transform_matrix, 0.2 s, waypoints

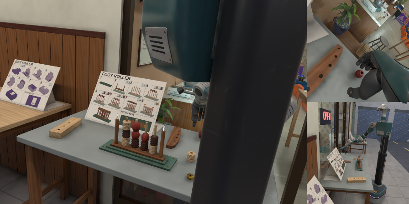R 550 -346 108, 0 0 -100, 86 -51 0, 62, tips 15 8 124, 21 86 126, 4 85 125, -13 86 122, -28 88 109. Base. Camera -362 272 504, 88 -38 -28, -36 -93 9
matrix: 0.512 0.859 0.005 0.550 0.859 -0.512 -0.001 -0.346 0.002 0.005 -1.000 0.108; gripper: 0.062; thumb: 0.015 0.008 0.124; index: 0.021 0.086 0.126; middle: 0.004 0.085 0.125; ring: -0.013 0.086 0.122; little: -0.028 0.088 0.109
base: 0.000 0.000 0.000

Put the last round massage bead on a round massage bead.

matrix: 0.505 0.863 0.013 0.564 0.863 -0.505 0.001 -0.400 0.007 0.010 -1.000 0.085; gripper: 0.063
